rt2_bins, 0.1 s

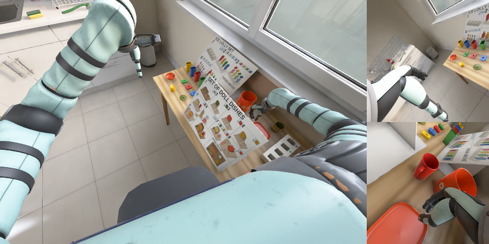R 339 -569 74, -41 -2 -91, 91 4 -41, 13, tips 13 26 104, 17 52 105, 4 52 106. L 522 -13 426, 0 0 -100, -100 0 0, 81, tips 13 10 103, 18 -89 104, 3 -89 105. Base. Camera 85 -26 727, 48 -18 -86, -33 -94 2

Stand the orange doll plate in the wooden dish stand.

0 127 127 125 129 130 130 213 128 128 128 128 128 128 128 128 128 128 128 128 128 128 128 0 128 128 128 128 128 128 128 128 128 128 128 128
